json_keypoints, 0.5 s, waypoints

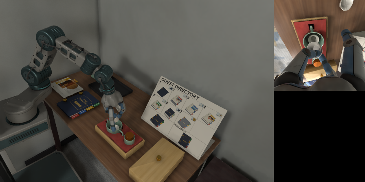R 439 -312 925, 17 -18 -97, 65 -71 25, 0, tips 0 -7 156, 97 0 156, 0 8 156, -97 0 156. Base. Camera -27 -922 1651, 57 58 -59, 75 -66 7
{"arm": {"points": [418.9, -290.1, 1041.2, 432.9, -304.4, 922.5, 446.0, -318.7, 927.4], "thumb": [0.0, -6.5, 156.2], "index": [97.4, 0.0, 155.6], "middle": [0.0, 8.3, 156.4], "ring": [-96.9, 0.0, 155.7]}, "base": [0.0, 0.0, 0.000]}

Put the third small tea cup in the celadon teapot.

{"arm": {"points": [418.9, -290.0, 1016.2, 432.9, -304.4, 897.5, 446.0, -318.7, 902.4], "thumb": [0.0, 12.7, 143.3], "index": [97.0, 0.0, 155.8], "middle": [0.0, -20.7, 134.4], "ring": [-97.7, 0.0, 155.4]}, "base": [0.5, 0.0, 0.000]}
